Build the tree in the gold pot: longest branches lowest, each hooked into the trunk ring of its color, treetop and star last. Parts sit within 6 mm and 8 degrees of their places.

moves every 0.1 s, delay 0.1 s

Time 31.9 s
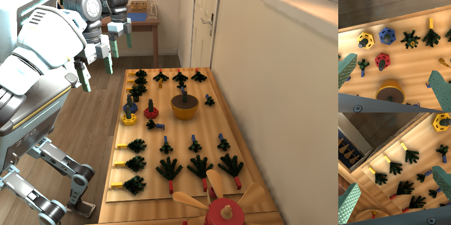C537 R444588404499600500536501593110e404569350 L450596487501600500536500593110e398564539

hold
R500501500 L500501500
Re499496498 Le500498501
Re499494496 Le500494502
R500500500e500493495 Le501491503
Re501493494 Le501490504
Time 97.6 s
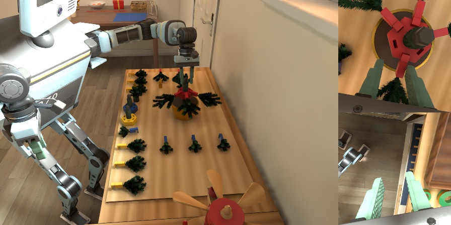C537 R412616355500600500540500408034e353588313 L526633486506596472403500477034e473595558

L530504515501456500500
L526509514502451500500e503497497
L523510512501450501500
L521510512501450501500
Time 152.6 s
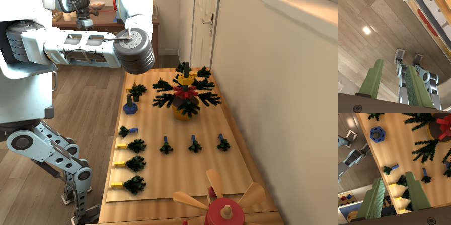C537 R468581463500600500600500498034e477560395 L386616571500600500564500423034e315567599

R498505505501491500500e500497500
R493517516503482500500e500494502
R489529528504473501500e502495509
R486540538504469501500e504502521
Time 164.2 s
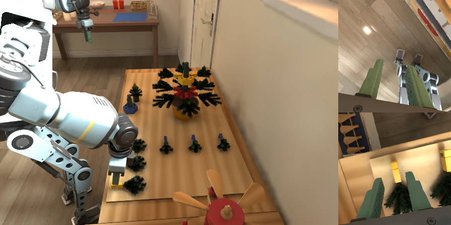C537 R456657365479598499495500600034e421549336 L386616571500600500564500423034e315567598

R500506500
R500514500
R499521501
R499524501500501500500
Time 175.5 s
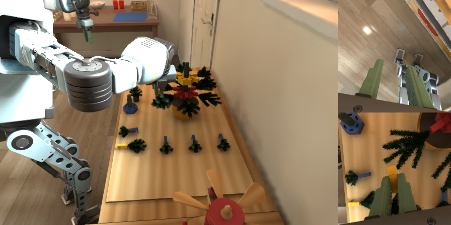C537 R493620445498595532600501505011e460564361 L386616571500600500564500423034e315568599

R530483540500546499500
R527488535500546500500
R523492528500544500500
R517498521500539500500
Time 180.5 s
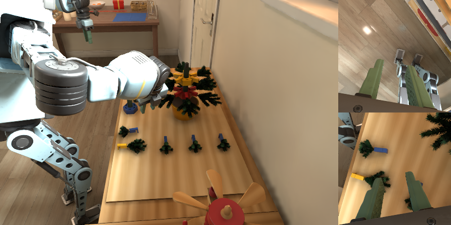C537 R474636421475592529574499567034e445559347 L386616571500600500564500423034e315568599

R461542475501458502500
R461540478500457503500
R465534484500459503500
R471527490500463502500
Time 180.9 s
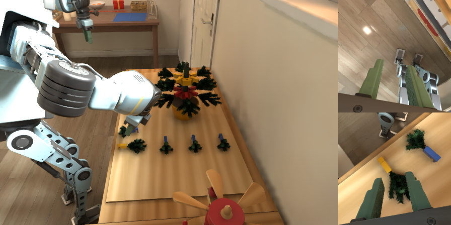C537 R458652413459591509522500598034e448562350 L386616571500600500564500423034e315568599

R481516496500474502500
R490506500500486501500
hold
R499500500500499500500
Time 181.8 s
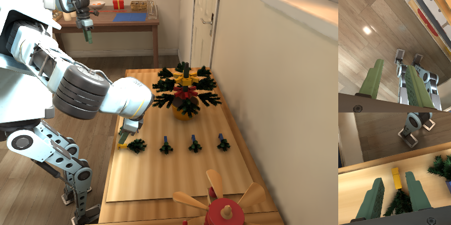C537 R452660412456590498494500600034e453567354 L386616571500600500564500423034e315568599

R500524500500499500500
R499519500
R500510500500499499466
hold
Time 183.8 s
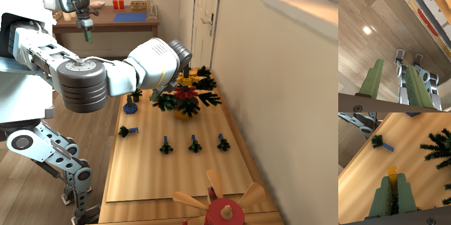C537 R492615428466590529566501575011e456563357 L386616571500600500564500423034e315568599

R552480545500531499500e526504533
R550486549500532499500
R545493551500533499500
R535503549500532499500
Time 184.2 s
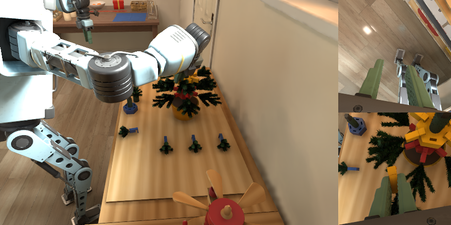C537 R511608445480590539591501542011e465565368 L386616571500600500564500423034e315568599

R523513544500529499500
R511516528500520499500
R503514512501509499500
R500509502
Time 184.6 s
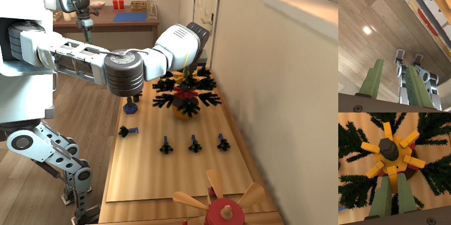C537 R520613460496590543600501508011e471568379 L386616571500600500564500423034e315568599

hold
hold
hold
R500504501499500500500
R500507501
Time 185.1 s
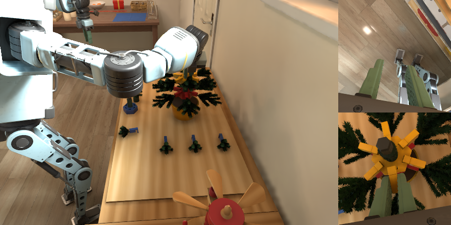C537 R520614461497590544600500507011e471568379 L386616571500600500564500423034e315568599

R500509500499500501500
R500509500
hold
R500502500
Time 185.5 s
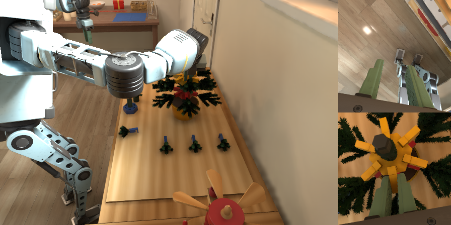C537 R520618461496590543600501507011e471570380 L386616571500600500564500423034e315568599

hold
hold
R500506500
R500512500
R500511500
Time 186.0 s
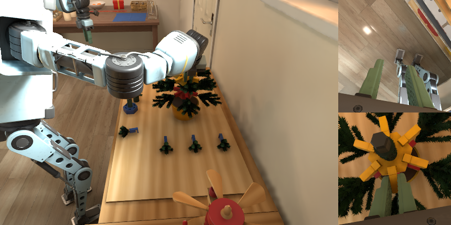C537 R520620461496590543600501507011e471570380 L386616571500600500564500423034e315568599

R500505500500500500513
hold
hold
hold
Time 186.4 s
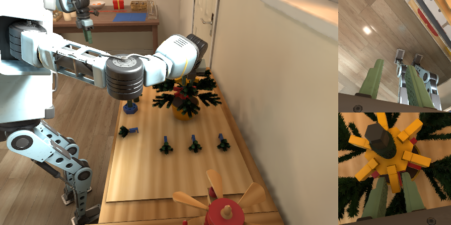C537 R520622461496590543600501508024e471571380 L386616571500600500564500423034e315568599

R500499500500500500518
R500493500
R499485501
R492467503499499499500
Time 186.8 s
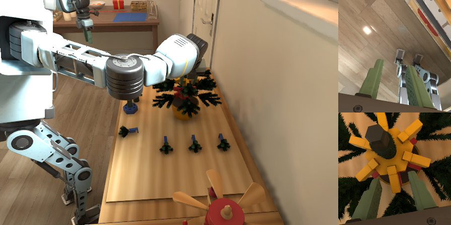C537 R520620461496590543600501507042e471570380 L386616571500600500564500423034e315568599

R479453505497496499500
R457461510493492499500
R437482515490488499500e502490503
R427503518489486498500e503495507
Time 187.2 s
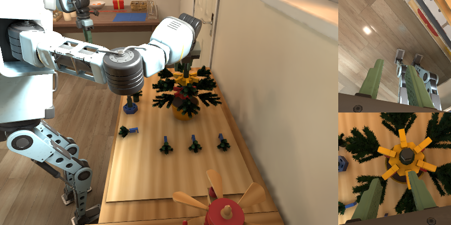C537 R507605464494593536599500516042e471565379 L386616571500600500564500423034e315568599

R426517518489486497500
R427528517489486497500
R430535516489487497500
R435542515489487496500
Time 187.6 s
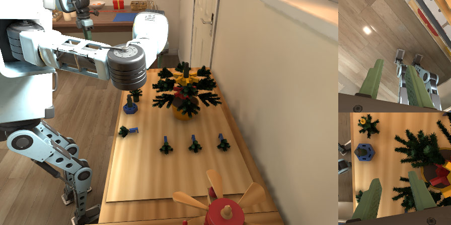C537 R476613473493598518593500535042e474568388 L386616571500600500564500423034e315568599

R442547514489486495500
R455552510491487495500e504521541
R470552506493490496500
R485539502496494497500
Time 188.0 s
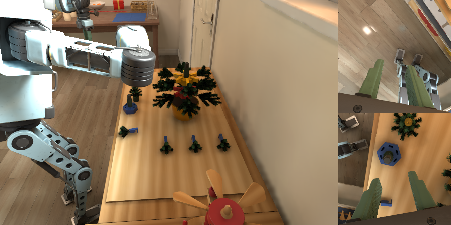C537 R454634479498600502585500553042e477577405 L386616571500600500564500423034e315567599

R496522500
R500508500
hold
R500500500
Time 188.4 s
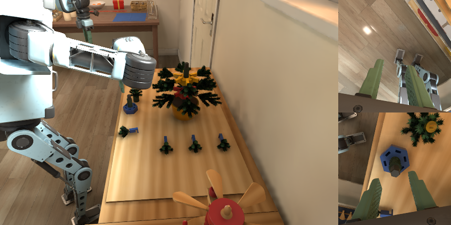C537 R451642479500600500583500555042e476580406 L386616571500600500564500423034e315567598

hold
R500502500
R501508500
R501516499
R501522499
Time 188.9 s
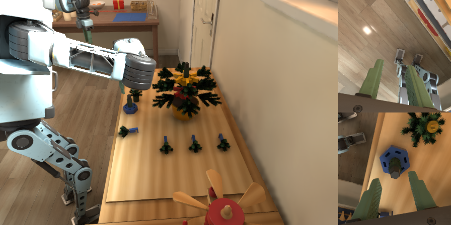C537 R452646479500600500583500555042e476581406 L386616571500600500564500423034e315567598

R501525499
R501519500
R500510500500500500460
R500504500500500500460
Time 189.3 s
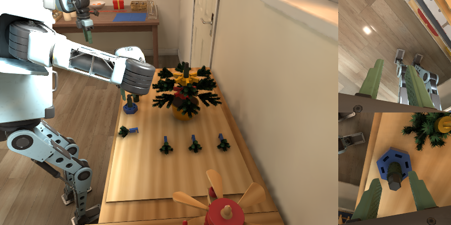C537 R452654479500600500583500555042e475585406 L386616571500600500564500423034e315567598

R500501500500500500462
hold
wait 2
R499499500
R496495500
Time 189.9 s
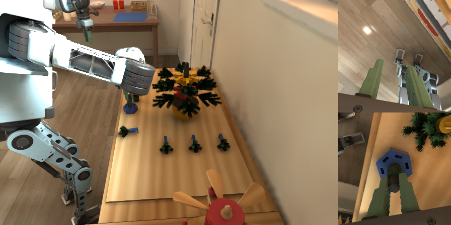C537 R452654479500600500583500555015e475585406 L386616571500600500564500423034e315567598

R492488499
R485471494
R481454488e506479496
R493440482
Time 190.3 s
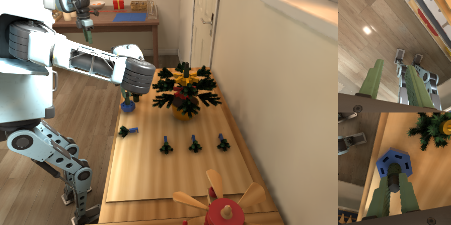C537 R447645477500600500583500555015e476581405 L386616571500600500564500423034e315567599

R510435478
R526435478
R537439480
R546442484
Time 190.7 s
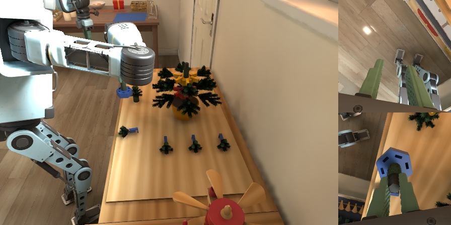C537 R453618468500600500583500555015e476566393 L386616571500600500564500423034e315568599

R551445488
R555448492e497478489
R557452494
R560456498
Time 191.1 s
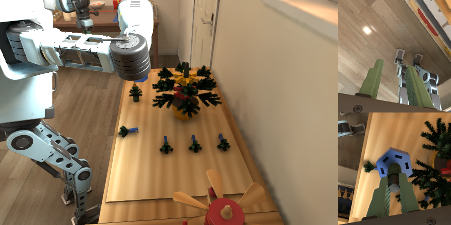C537 R475595462499600500583500555015e475557388 L386616571500600500564500423034e315567599

R562461504e503479516
R559473511e504476524
R552486516e504480528
R533501514e503491520
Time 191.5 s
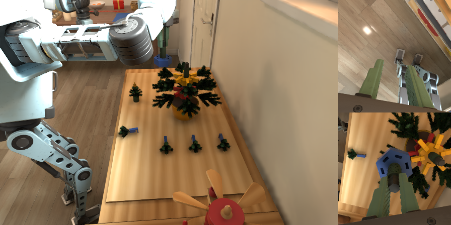C537 R500580464498600500583501556015e476549397 L386616571500600500564500423034e315568599

R514509509500500498500
R503509503
hold
hold
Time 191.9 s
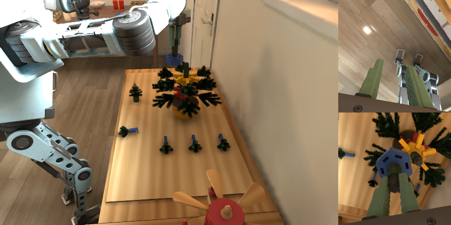C537 R506582467500600500583500556015e477549399 L386616571500600500564500423034e315568599

hold
hold
hold
R502500501
R506501503
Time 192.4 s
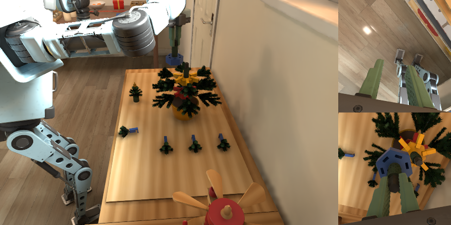C537 R506582467500600500583500556015e477549399 L386616571500600500564500423034e315568599

R514502506
R521503508
R525503509
R524503508499499500500
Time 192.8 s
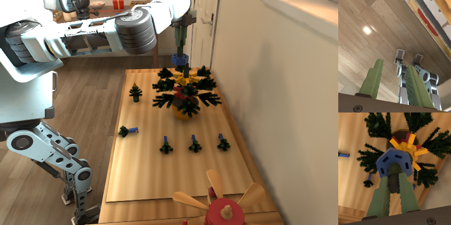C537 R514583470499600500583500556015e478549405 L386616571500600500564500423034e315568599

R517502506
R509501503
R503502501
R501503500
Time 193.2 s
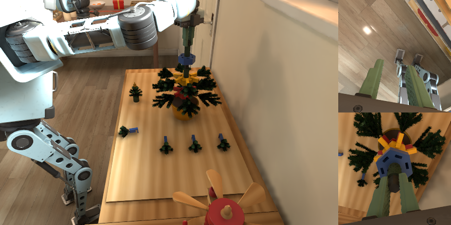C537 R519584472499600499583501556015e478548410 L386616571500600500564500423034e315568599

R500506500
R500507500
R500505500
hold
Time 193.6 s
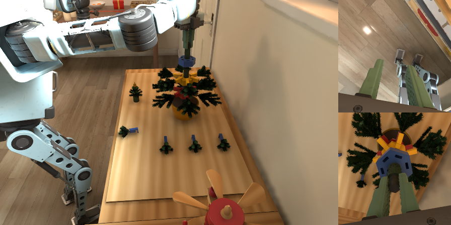C537 R519587472499600499583501556015e478549409 L386616571500600500564500423034e315568599

hold
R500507500
R500513500
R500511499
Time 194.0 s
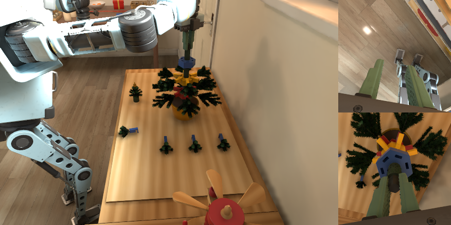C537 R519590472499600499583501556015e479551409 L386616571500600500564500423034e315568599

R500505499500500500513
hold
hold
hold
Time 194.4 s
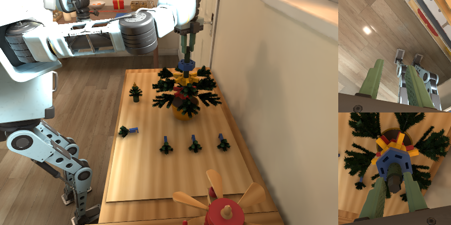C537 R519591471499600499583501556028e479552408 L386616571500600500564500423034e315568599

R500499501500500500506
R500495501
R498487500
R490473498501502500500
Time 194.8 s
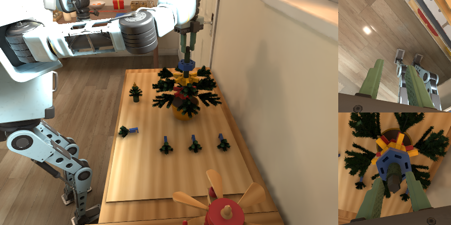C537 R519588472500600499583501556034e479550409 L386616571500600500564500423034e315568599

R480463496500505500500e496481491
R463467492500512500500e494479479
R446479489500519500500e494486470
R439494487500523501500e495497469
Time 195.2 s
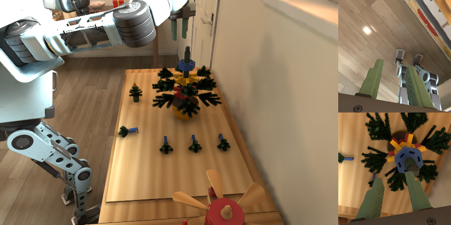C537 R504575469501600500591500541034e476543401 L386616571500600500564500423034e315567599

R438504487500525501500e495502472
R439510487500526501500e495504475
R442519488500527501500e496506479
R451529490500526501500e497508483
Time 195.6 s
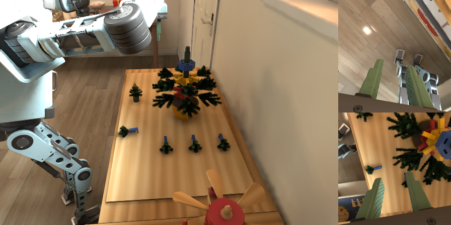C537 R478580464501600500600499504034e474545390 L386616571500600500564500423034e315568599

R464531492500523501500e498509489
R480525496500515502500e499507493
R493518499500506501500
R499508500
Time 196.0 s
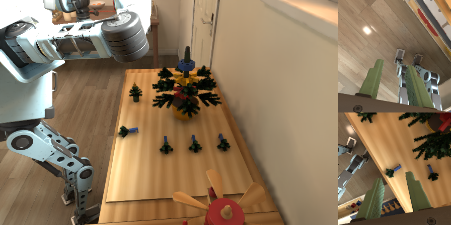C537 R468590462500600500598500481034e473547386 L386616571500600500564500423034e315568599

hold
R500500500500500501500
hold
B500500501
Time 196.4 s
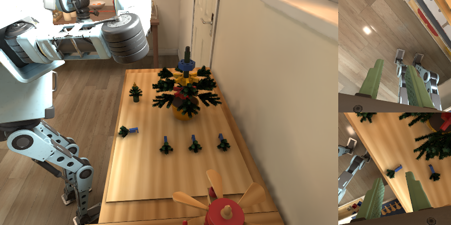C537 R468591462500600500598500481034e473548386 L386616571500600500564500423034e315568599

B502498511
B506496528
B511494545
B514493556
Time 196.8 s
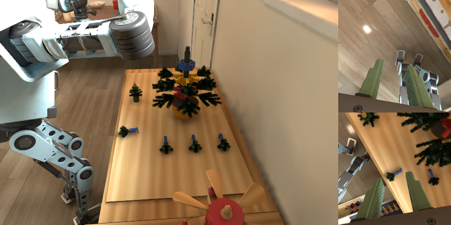C537 R469590469500600500599500487034e477548391 L381616573500600500568500427034e311568597

B514492558
B513492553
B510494541
B505497523
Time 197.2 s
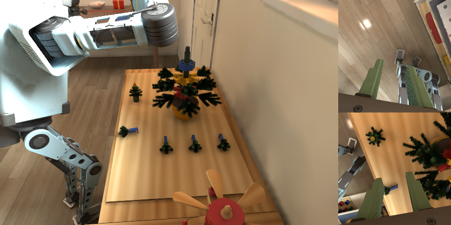C537 R474591491500600499600500504034e496548418 L368616578500600500580500440034e293568588

hold
hold
hold
hold
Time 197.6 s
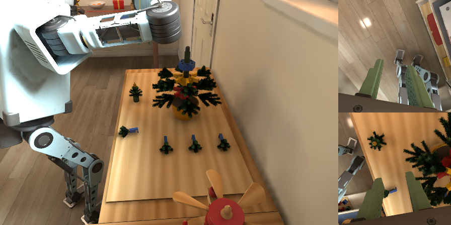C537 R473591492500600500600500506034e497548420 L367616578500600500581500441034e291568588

hold
hold
hold
R500496496
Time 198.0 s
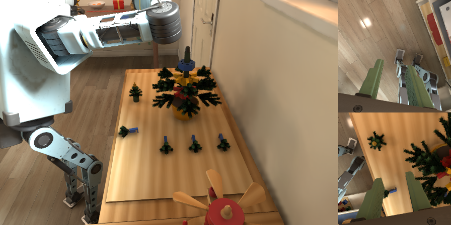C537 R473591493500600500600500506034e497548420 L367616578500600500581500441034e291568588

R502494489501500500500
R512496472503500500500
R524501456504500500500
R536507447504500501500
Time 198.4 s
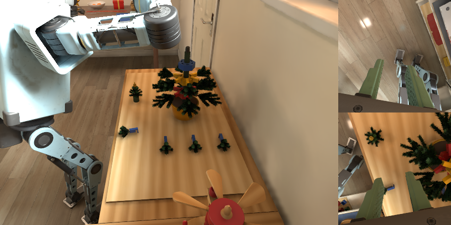C537 R478589481500600503600500506034e494551406 L367616578500600500581500441034e291568588

R544513446503500501500
R549517449503500500500
R552520451503500499500
R552522453503500499500
